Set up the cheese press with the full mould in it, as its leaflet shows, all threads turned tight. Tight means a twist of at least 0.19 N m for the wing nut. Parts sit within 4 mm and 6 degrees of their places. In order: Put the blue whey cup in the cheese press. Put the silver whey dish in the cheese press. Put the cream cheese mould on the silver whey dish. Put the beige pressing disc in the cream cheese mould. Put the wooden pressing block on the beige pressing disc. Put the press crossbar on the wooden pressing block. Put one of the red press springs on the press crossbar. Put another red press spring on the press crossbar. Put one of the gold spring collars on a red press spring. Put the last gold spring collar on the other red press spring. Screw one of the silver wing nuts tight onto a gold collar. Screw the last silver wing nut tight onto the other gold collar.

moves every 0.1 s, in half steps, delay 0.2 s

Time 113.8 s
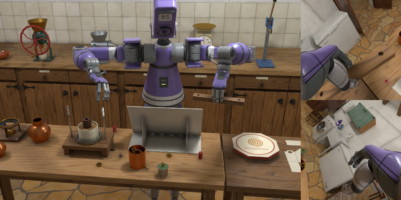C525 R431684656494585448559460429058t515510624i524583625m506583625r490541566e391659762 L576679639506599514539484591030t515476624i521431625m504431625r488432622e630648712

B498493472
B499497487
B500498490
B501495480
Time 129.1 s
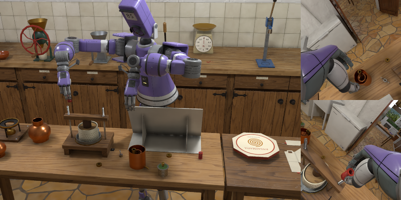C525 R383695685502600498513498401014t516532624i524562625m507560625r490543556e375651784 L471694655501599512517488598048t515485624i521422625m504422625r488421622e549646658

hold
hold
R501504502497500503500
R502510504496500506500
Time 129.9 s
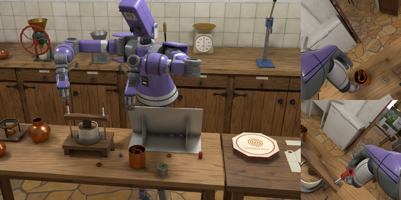C525 R382699684499600496513496401014t516532624i524562625m507560625r490543556e375653784 L471694655501599512517488598048t515485624i521422625m504422625r488421622e549646658

R500512500
R500510500
R500508500m499489495
hold
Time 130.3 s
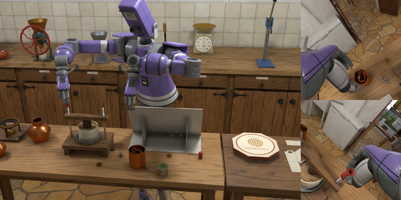C525 R382701684499600495513496401014t516532624i524562625m507560625r490543556e375654784 L471694655501599512517488598048t515485624i521422625m504422625r488421622e549646658

hold
hold
R500514500
R500530500
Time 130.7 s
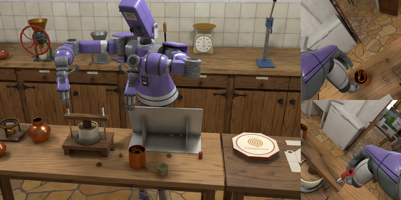C525 R382702684499600495513496401014t516532624i524562625m506560625r490543556e375655784 L471694655501599512517488598048t515485624i521422625m504422625r488421622e549646658

R500542500
R500544500
R500540500e501508497
R500530500t501515495i499492498m500492496
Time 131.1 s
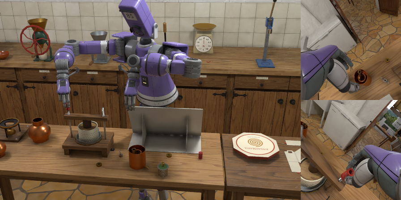C525 R382707684499600495513496401014t516532624i524562625m506559625r490543556e375657784 L471694655501599512517488598048t515485624i521422625m504422625r488421622e549646658

R500516500t500505499i500497500m500497499
R501510502t500499500i500501500m500501500
R500502500t500499500m500501500
Rt500498500i499502500m500502500
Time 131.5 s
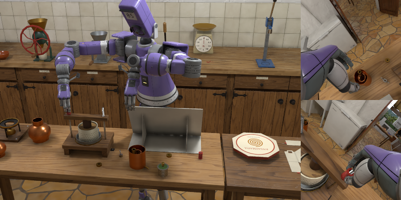C525 R382714684499600496513496401015t516532624i524563626m506559625r490543556e375658783 L471694655501599512517488598048t515485624i521422625m504422625r488421622e549646658

Rt500498500i500502500m500502500
Rt500495500i500506500m500507500r500499502
Rt500494500i500506500m500509500r500499505
Ri500504500m500507500r500499505
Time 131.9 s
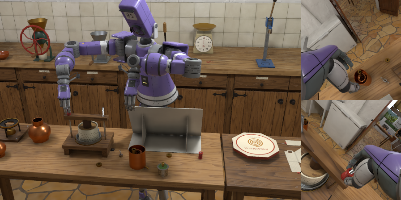C525 R381714684499600496513496401020t515529625i524565626m506562625r490543556e375659783 L471694655501599512517488598048t515485624i521422625m504422625r488421622e549646658

Ri500501500r500499505
R500490500r500499505 L506504499500504500500
R500470500r500499505 L514510498500512500500
R498446505 L526520495500520500500
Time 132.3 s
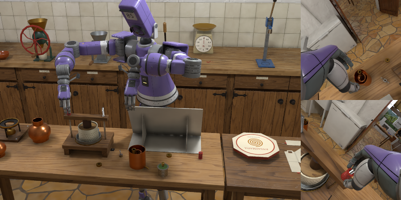C525 R382714684499600496513496401032t515524624i524570626m506570625r490541561e375659783 L471694655501599512517488598048t515485624i521422625m504422625r488421622e549646658

R495424513498502501500 L538530492499526503500
R485426535494508501500 L545536493499532503500
R472450565485518500500 L550538494499536503500
R458478588478526499500 L551538493499538503500
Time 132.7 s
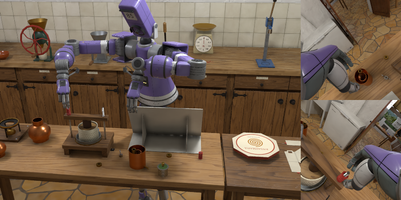C525 R381704685499600495512495401033t515523624i524570626m506570625r490540566e375655785 L476698654502599511529488595048t515485624i521422625m504422625r488421622e557649660

R452492600473530499500 L553540492499540503500
R455498596471528499500 L551538493499538503500
R456504594472528501500 L552540490499538503500
R455516592474528500500 L552540490499538503500
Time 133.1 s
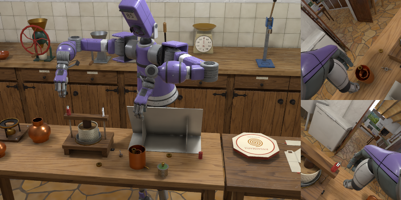C525 R373697701497598481496481402033t515523624i524570626m506570625r490540566e377656808 L486706653504599510554490584048t515485624i521422625m504422625r488421622e574655668

R460530583476526500500 L551538493499538503500
R466542567478524499500 L553540492499540503500
R484546538482520499500 L553540492499538503500
R497538512489512500500 L551540493499538503500
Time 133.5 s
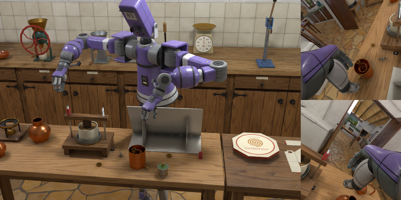C525 R364700719491593463477462410033t515523624i524570626m506570625r490540566e386659831 L497714651504600508575491566048t515485624i521422625m504422625r488421622e587659679

R500522500 L553542492499540503500
L551540493499538503500
L554540494499538503500
R500500500 L555540496498540501500
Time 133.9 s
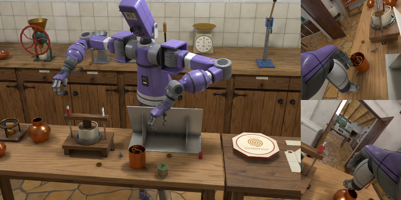C525 R362707723487589456469454417033t515523625i524570626m506570625r490540566e390659836 L508723649504600507590493543048t515485624i521422625m504422625r488421622e594659687

L555538496498540501500
L555538496499540503500e508508508
L555536496499540503500
L557534497499540503500
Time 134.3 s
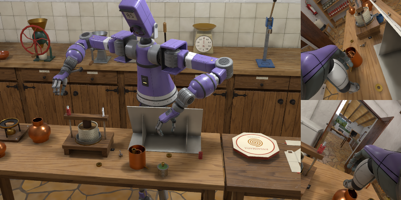C525 R362707723487589456469454417033t515523625i524570626m506570625r490540566e390659836 L519731648504600505598495517048t515485624i521422625m504422625r488421622e597659691

L558532499498540501500
L557530497496540502500
L557528497499538503500
L560526498499538503500
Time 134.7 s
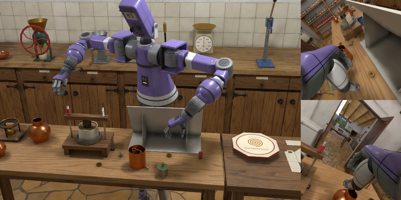C525 R362707723487589456469454417033t515523625i524570626m506570625r490540566e390659836 L533739648503600503599497485048t515485624i521422625m504422625r488421622e597661691

L561526500498538501500
L561526500498540501500
L560526498499540503500
L560528498499538503500
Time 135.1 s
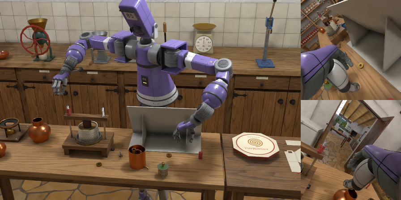C525 R362707723487589456469454417033t515523625i524570626m506570625r490540566e390659836 L545744647501600501591499459048t515485624i521422625m504422625r488421622e595661689

L556530499498534501500
L550534504500526500500
L539536505500514500500
L524532505
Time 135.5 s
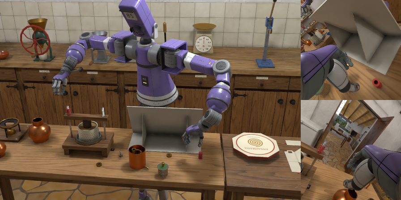C525 R362707723487589456469454417033t515523625i524570626m506570625r490540566e390659836 L556749647500600500579500439048t515485624i521422625m504422625r488421622e593662686

L510518502
L503504501499500498500
hold
hold
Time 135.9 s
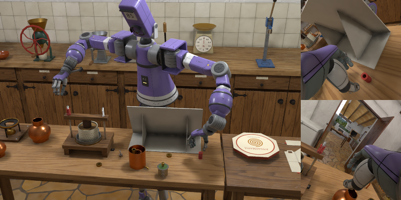C525 R362707723487589456469454416033t515523625i524570626m506570625r490540566e390659836 L561755648500600500575501434048t515485624i521422625m504422625r488421622e591663684

Li500499500
Lt500505501i500493501m500496501r500505498
Lt500515501i501483501m501487501r500520489
Lt500522499i502480500m502478501r501537467
Lt500521498i502483499m502477500r502532452
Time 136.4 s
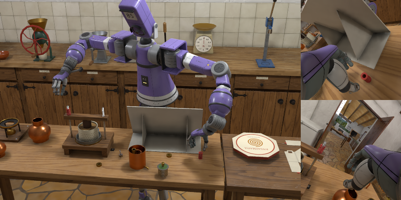C525 R362707723487589456469454417033t515523625i524570626m506570625r490540566e390659836 L561755648500600500575500434051t515486625i521420626m504421625r488422621e591663684

Li501489498m502484499r502517461
hold
Li500497499r501501493
Lt500501500r500500495
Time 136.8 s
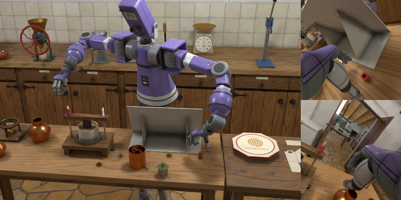C525 R362707723487589456469454417033t515523625i524570626m506570625r490540566e390659836 L561755648500600500575500434096t515510624i523397625m506396626r490460575e591663684

L501504502t500492501i500505501m500505500
L502512504t500489501i500511501m500511500
L505518507t500486501i500512501m500512500
L505518507m500512500
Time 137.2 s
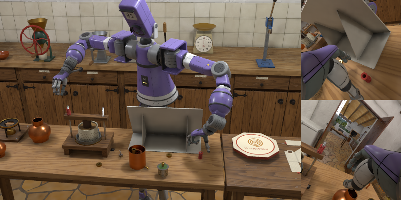C525 R362707723487589456469454417033t515523625i524570626m506570625r490540566e390659836 L561755648500600500575500434096t515511623i523396625m507395625r490460567e591663684

L502518505i501508499m500512500
L502518505i501509500m500512500
L505518507t500499498i500510500m500512500
L505518507t500493500i500511500m500512500
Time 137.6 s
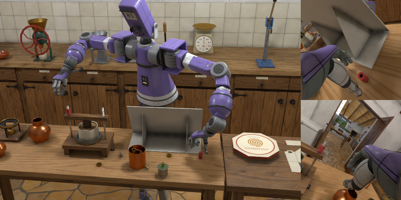C525 R362707723487589456469454417033t515523625i524570626m506570625r490540566e390659836 L562759649500600500575500434071t515496626i523409626m506410625r490460566e590663683

L504520505t500489500i500511500m500505500
L504520505t500489500i500505500m500505500
L505518507t500490500i500505500m500503500
L505518507t500500499m500502500
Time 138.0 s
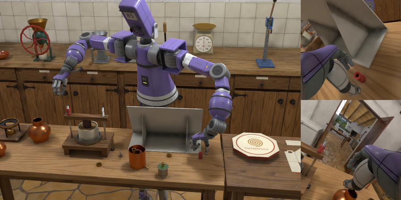C525 R362707723487589456469454417033t515523625i524570626m506570625r490540566e390659836 L563763650500600500575500434052t515491625i524423626m506424626r490460566e589664681

L504518505t501494499i499506499m500505499r500499499
L503518503t500497500i500501500m500501500r500499500
L502514504t500496500i500504500m500505500
L502510504t500496500i500505500m500504500r500500501
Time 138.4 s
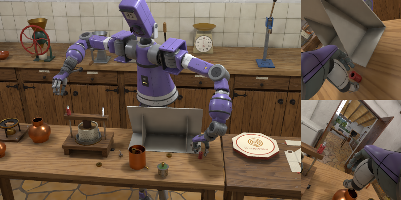C525 R362707723487589456469454417033t515523625i524570626m506570625r490540566e390659836 L564767651500600500575500434041t515484624i524428626m506427625r490460566e588665680

Lt500496500i500506500m500505500
L500502500t500496500i500506500m500505500
Lt500496500i500505500m500505500
Lt500496500i500506500m500505500
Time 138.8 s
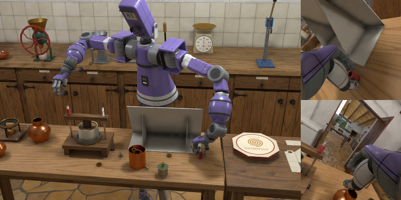C525 R362707723487589456469454417033t515523625i524570626m506570625r490540566e390659836 L564769652500600500575500434030t515478624i523434625m506433625r490459566e587666679

Lt500496500i500506500m500505500
Lt500496500i500506500m500505500
Lt500496500i500506500m500505500
Lt500496499i500503499m500502499
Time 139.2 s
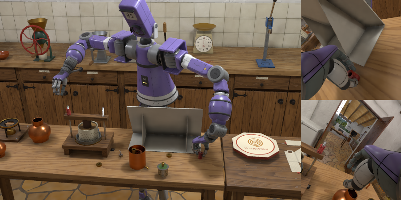C525 R362707723487589456469454417033t515523625i524570626m506570625r490540566e390659836 L564769652500600500575500434019t515474624i524441626m506438625r490460566e587666679

Lt501487496i499505497m500505497r500500497
Lt502479494i498508496m499508496
L500492500t502478493i498510496m499509495r500500497
L500476500i498511496m499510495r500500497
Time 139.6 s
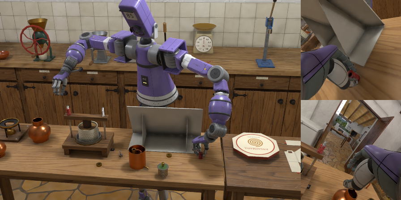C525 R362707723487589456469454417033t515523625i524570626m506570625r490540566e390659836 L564769652500600500575500434016t515473624i524443626m507441625r490460566e587666679

L500458500i497512496r500500497
L500448500m500510496r500500497
L502456499i497511496r500500497
L500476500
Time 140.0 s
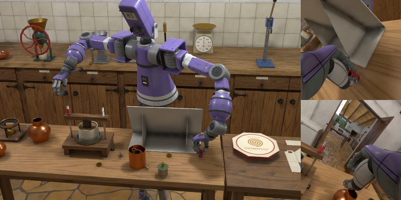C525 R362707723487589456469454417033t515523625i524570626m506570625r490540566e390659836 L564765652500600500575500434013t516471624i524444625m506441625r490459562e590664682

Lr500499497
hold
hold
L490484502r500499499
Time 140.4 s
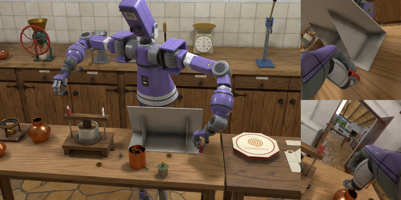C525 R362707723487589456469454417033t515523625i524570626m506570625r490540566e390659836 L564759652500600500575500434014t516471624i524443626m506441625r490459558e593662685

L474464505500498500500
L448452510500490500500
L423448514500480500500
L405446517501476502500
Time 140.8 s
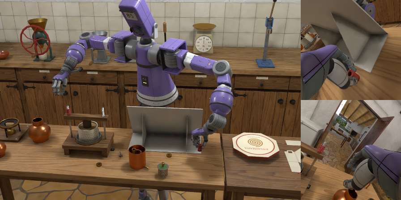C525 R362707723487589456469454416033t515523625i524570626m506570625r490540566e390659836 L562755652500600500576500435014t516471624i524443626m506441625r490458556e594662687

L401446519501474502500
L397448519501474502500
L399450518501474502500
L395450520501474502500
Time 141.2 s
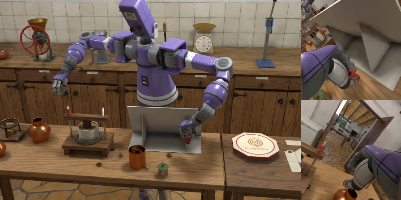C525 R362707723487589456469454417033t515523625i524570626m506570625r490540566e390659836 L544744656500600500585500447014t516471624i524443626m506441625r490458556e597660692

L395450520501472502500
L396452521501472502500
L398452521503474501500
L395450520503474501500
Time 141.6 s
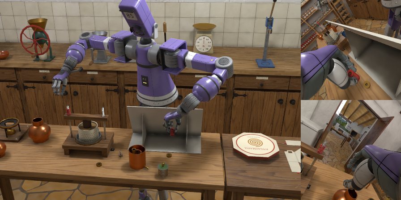C525 R362707723487589456469455416033t515523625i524570626m506570625r490540566e390659836 L523734660500600500593500464014t516471624i524443626m506441625r490458556e597659691

L395450520500472500500
L397450519500472500500
L397452519501474502500
L395452520501474502500
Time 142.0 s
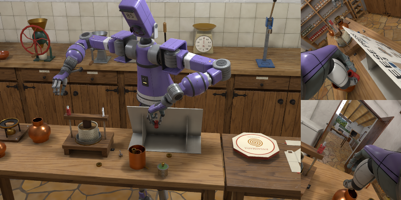C525 R362707723487589456469455416033t515523625i524570626m506570625r490540566e390659836 L501724664500600500598500482014t516471624i524443626m506441625r490458556e591660683

L398452521501474502500
L398450521501472502500e414490437
L395450520501472502500
L397452519501472502500
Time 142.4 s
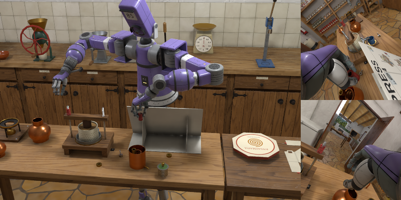C525 R362707723487589456469455416033t515523625i524570626m506570625r490540566e390659836 L480714668500600500600500500014t516471624i524443626m506441625r490458556e578661671

L397452519501474502500
L397452519500474500500
L397454519500474500500
L398460521501474502500e379470483
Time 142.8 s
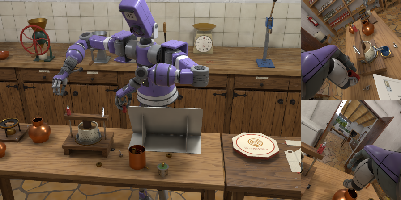C525 R362707723487589456469455416033t515523625i524570626m506570625r490540566e390659836 L458704672499600500598501519014t516471624i524443626m506441625r490458556e556657659

L404470520501478502500
L429492513500486500500
L458510508
L482514504
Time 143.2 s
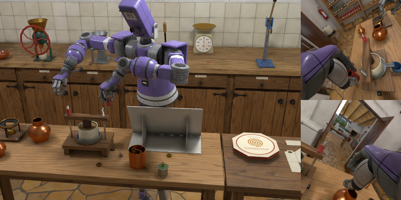C525 R362707723487589456469455416033t515523625i524570626m506570625r490540566e390659836 L437696676499600501593501536014t516471624i524443626m506441625r490458556e531652655

hold
hold
hold
L499506498501500502500
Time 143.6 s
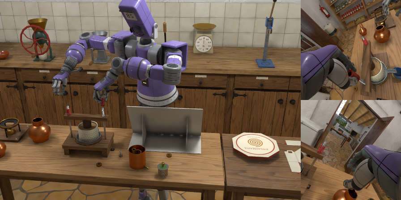C525 R362707723487589456469455416033t515523625i524570626m506570625r490540566e390659836 L431697677499600501592501538014t516471624i524443626m506441625r490458556e524653655

L497510499
L500514500
L500512500
L500514500
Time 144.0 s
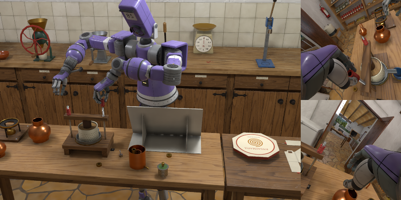C525 R362707723487589456469454417033t515523625i524570626m506570625r490540566e390659836 L431698677498600501592501538014t516471624i524443626m506441625r490458556e524654655

L500512500
L500512500
L500510500
L500508500
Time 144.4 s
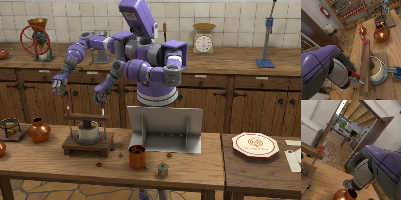C525 R362707723487589456469454417033t515523625i524570626m506570625r490540566e390659836 L431701677498600501592501538014t516471624i524443626m506441625r490458556e524655655

hold
hold
hold
L500514500
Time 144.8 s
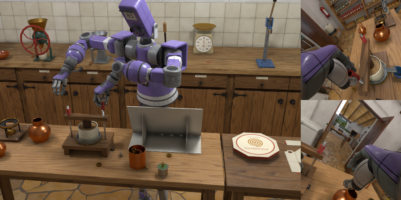C525 R362707723487589456469454417033t515523625i524570626m506570625r490540566e390659836 L431703677498600501592501538014t516471624i524443626m506441625r490458556e524656655

L500530500
L500544500
L500544500
L500540500e503516501
L500530500t501485496i498509497m500508497r500499499
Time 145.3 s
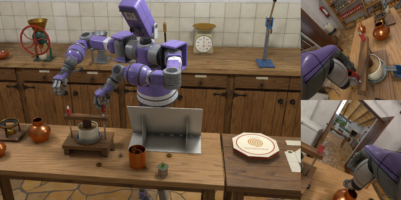C525 R362707723487589456469455417033t515523625i524570626m506570625r490540566e390659836 L431708677498600501592501538014t516471624i524443626m506441625r490458556e524659655

L500516500t500495499i499503499m500503499r500499500
L500510500t500501500i500499500m500499500r500501500
L500502500t500501500i500499500r500501501
Lt500501500i500498500m500498500
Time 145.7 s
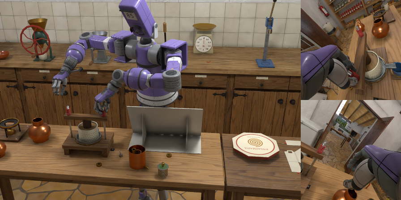C525 R362707723487589456469454416033t515523625i524570626m506570625r490540566e390659836 L431714677498600501592501538014t515471624i524443626m507440625r490457556e524662655

Lt500502500i500498500m500498500
Lt500505500i500493500m500493500r500500501
Lt500507500i500487500m500491500r500501505
Lt500504500i500490500r500501505
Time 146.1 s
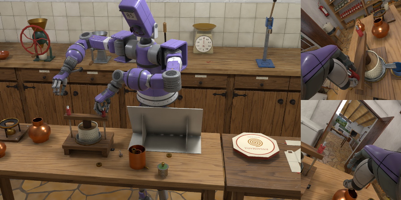C525 R362707723487589456469454416033t515523625i524570626m506570625r490540566e390659836 L431715677498600501592501538019t515474624i524441626m507438626r490458557e524662655

Lt499500500r500501506
Lt500498500m500499500r500501505
L500490500
L500472500
